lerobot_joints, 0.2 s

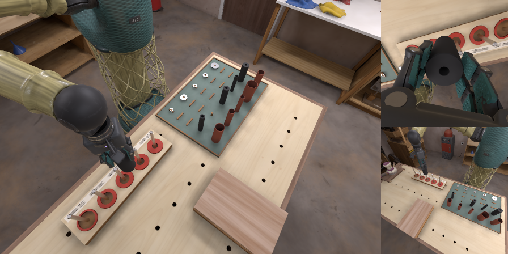R joints 125 52 52 91 -68 -81 -132, 790 -396 1178, 0 1 -100, -29 -96 -1, 48. Torso joints 740. Base. Camera 1072 -382 1697, -37 35 -86, 63 78 4
{"j1.pos": 125.3, "j2.pos": 51.9, "j3.pos": 52.2, "j4.pos": 91.3, "j5.pos": -68.3, "j6.pos": -81.1, "j7.pos": -132.4, "grip.pos": 43, "t1.pos": 739.8, "forward.pos": 0.0, "left.pos": 0.0, "turn_left.pos": 0.0}

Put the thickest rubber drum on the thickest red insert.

{"j1.pos": 126.3, "j2.pos": 53.9, "j3.pos": 50.3, "j4.pos": 88.1, "j5.pos": -68.6, "j6.pos": -81.8, "j7.pos": -134.5, "grip.pos": 35, "t1.pos": 739.9, "forward.pos": 0.0, "left.pos": 0.0, "turn_left.pos": 0.0}
